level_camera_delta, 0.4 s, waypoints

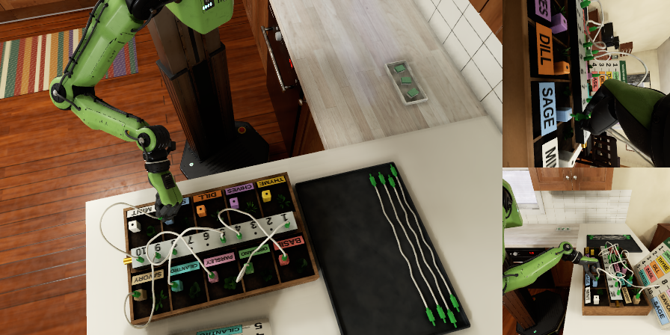R -273 881 274, -44 74 -51, 74 -3 -67, 0, tips 15 36 124, 16 58 125, 7 45 63, -10 43 56. Base. Camera 1934, -2 90 43, 100 2 0

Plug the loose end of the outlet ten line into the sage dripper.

R501505502499500500499t502517494i503484494m500500500r500499501 B500500500
